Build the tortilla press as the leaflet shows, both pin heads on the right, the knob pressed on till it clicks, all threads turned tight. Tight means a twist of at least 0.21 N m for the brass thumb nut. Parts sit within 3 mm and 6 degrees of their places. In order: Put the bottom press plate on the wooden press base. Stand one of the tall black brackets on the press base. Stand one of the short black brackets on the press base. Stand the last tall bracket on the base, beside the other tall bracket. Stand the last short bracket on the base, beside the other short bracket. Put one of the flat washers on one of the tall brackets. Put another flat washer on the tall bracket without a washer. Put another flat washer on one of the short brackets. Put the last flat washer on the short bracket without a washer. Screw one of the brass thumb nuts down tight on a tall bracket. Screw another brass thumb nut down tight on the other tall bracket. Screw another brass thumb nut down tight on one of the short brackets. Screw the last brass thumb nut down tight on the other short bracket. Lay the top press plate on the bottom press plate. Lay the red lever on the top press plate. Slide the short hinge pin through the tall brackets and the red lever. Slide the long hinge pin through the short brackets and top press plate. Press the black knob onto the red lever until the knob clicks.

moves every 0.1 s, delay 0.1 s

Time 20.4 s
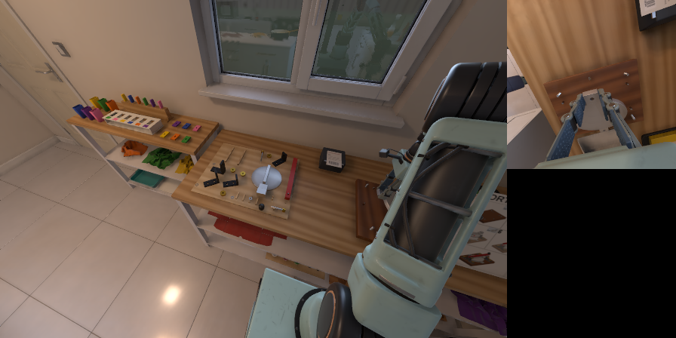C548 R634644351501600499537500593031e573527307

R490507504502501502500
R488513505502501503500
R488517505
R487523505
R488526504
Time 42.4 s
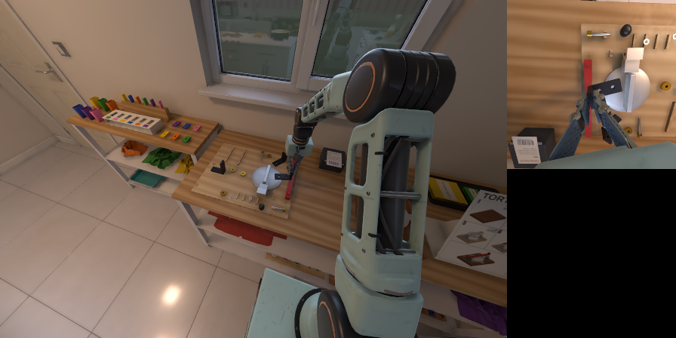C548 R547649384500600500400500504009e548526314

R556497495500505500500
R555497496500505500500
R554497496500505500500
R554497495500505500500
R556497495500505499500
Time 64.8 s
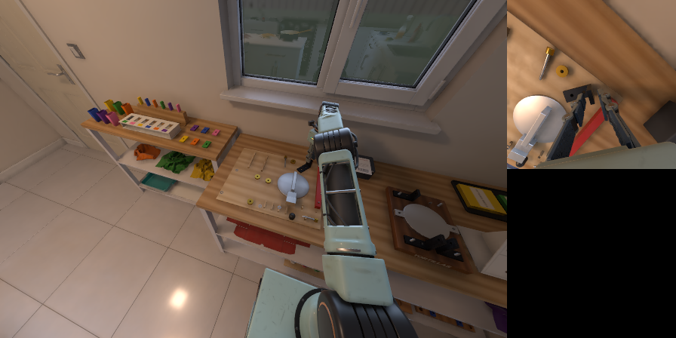C548 R582664420500600500583500556029e553575339

R500508500
R500505500
hold
hold
R500500500500500500470
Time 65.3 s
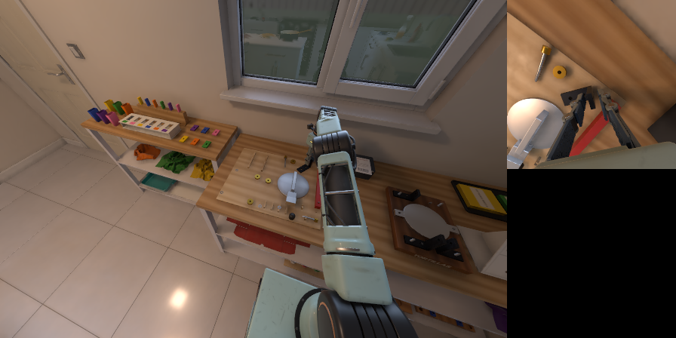C548 R582668420500600500583500556029e553576339

hold
hold
hold
hold
hold
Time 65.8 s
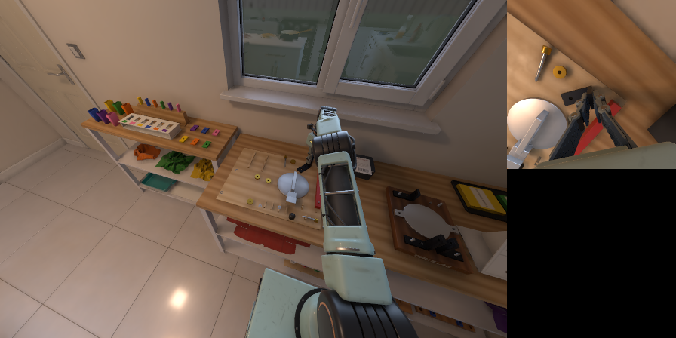C548 R582668420500600500583500556009e553577339

hold
hold
R501491500500498500500
R503482499500495500500
R511473494500488500500
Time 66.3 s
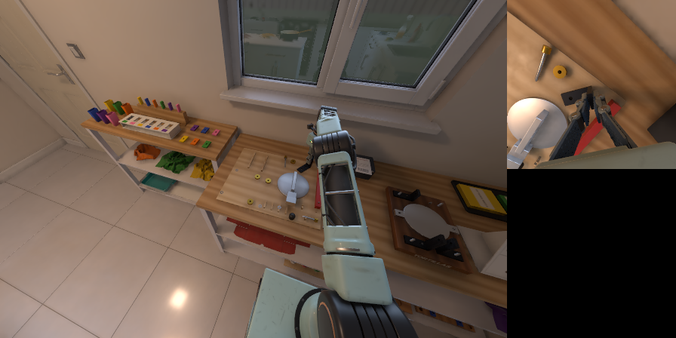C548 R582667420500600500583500556009e553576339

R521470487500480500500
R531471481500474500500
R538476477499471500500
R543481475499470500500e518478489
R544484474500471500500e519480489
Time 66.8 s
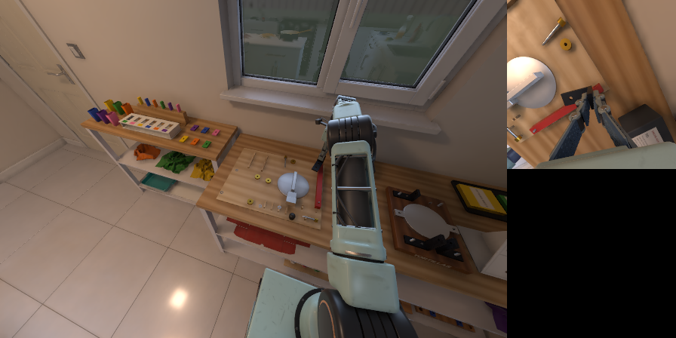C548 R595653413501600500554499584009e558561335

R544486474500470500500
R545487474499470500500
R545488474499470500500
R545489474500470500500
R545488474500470500500
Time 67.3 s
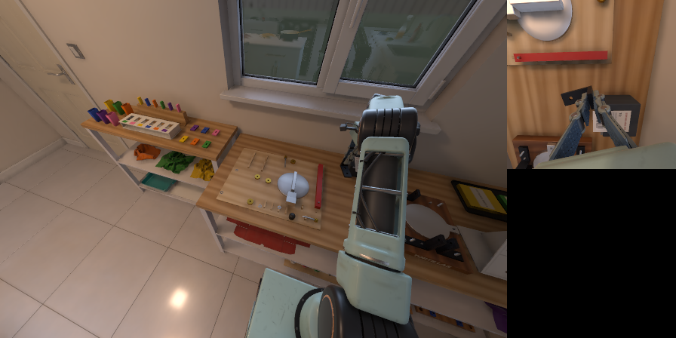C548 R617647400500600500507500600009e571553328

R544488474500470500500
R544488474500470499500
R544489474500471499500
R545490474499470500500
R545492474499470500500
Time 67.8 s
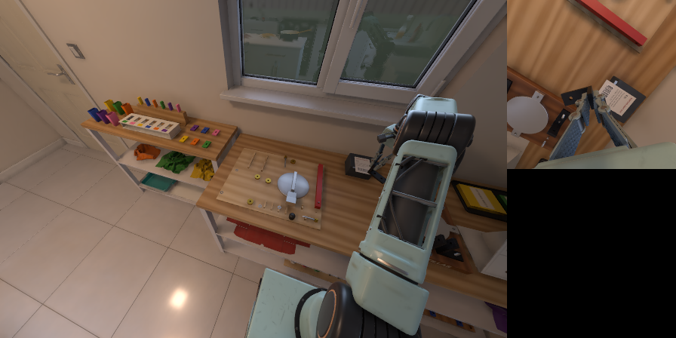C548 R644640384500600501447499585009e586550319

R542495475500472500500
R539499476500474499500
R532505482500478499500
R523509487500483500500
R513510493500488500500
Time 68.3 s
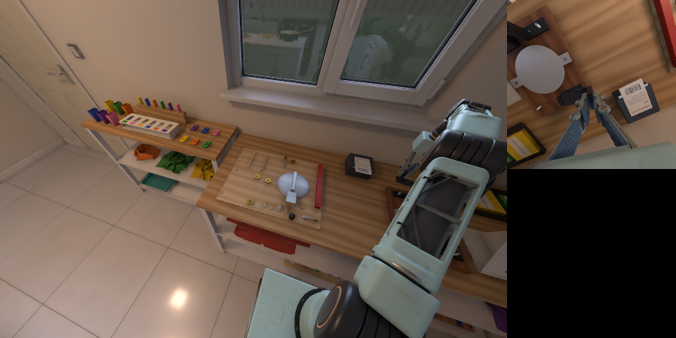C548 R665639371499600500413499549009e600558312

R505509497500493499500
hold
R500500500500499499500
hold
hold
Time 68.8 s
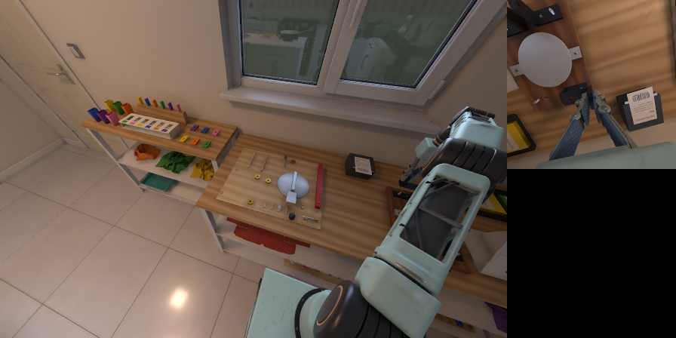C548 R669643368500600500407500537009e603561311

hold
B500496500
B500491500
B500484500
B500478500
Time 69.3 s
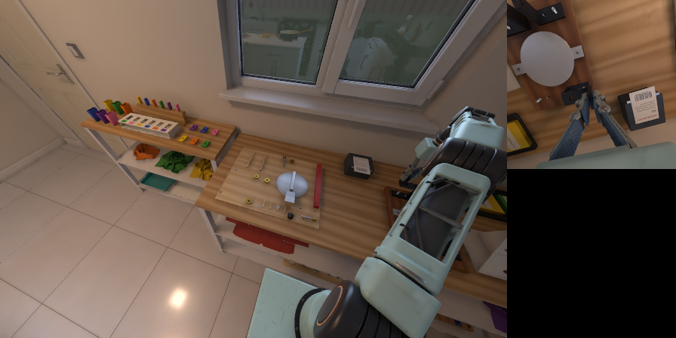C548 R669643368500600500407500537009e602561312

B500473500
B500470500
B500467500
B500466500
B500466500
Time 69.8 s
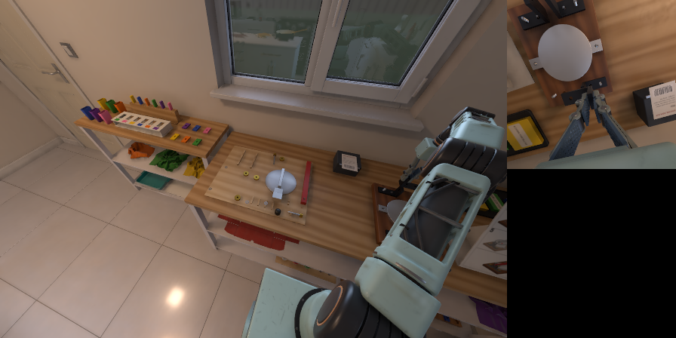C548 R669643368500600500407500538009e601561312

B500468500
B500470500
B500473501
B500479501
B500485500
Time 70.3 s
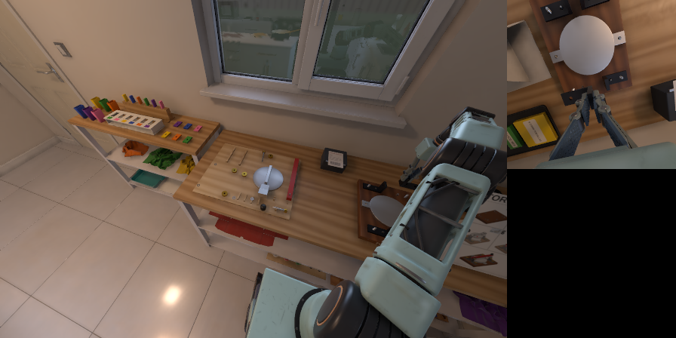C548 R669643368500600500407500538009e601561312

B500491499
hold
hold
hold
hold
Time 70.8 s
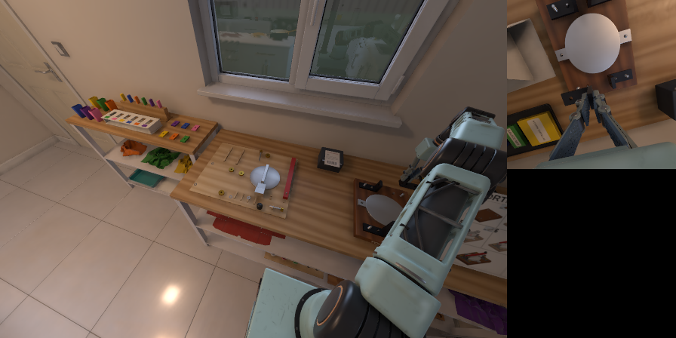C548 R669643368500600500407500537009e603561311

hold
R500499500
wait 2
R499505500
R497511501
R496516502
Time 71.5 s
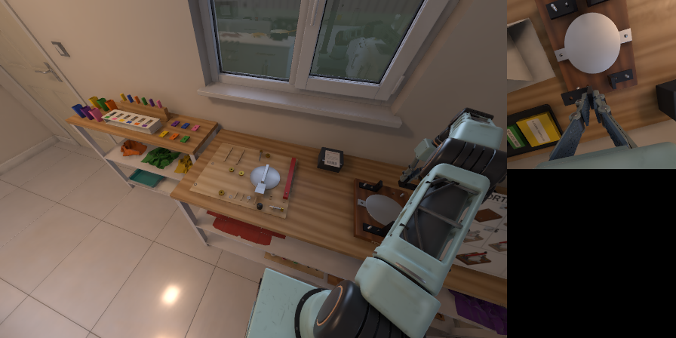C548 R668645368500600500407500538009e602561312

R496518501
R497515501
R498511500
R499507500
R500506500
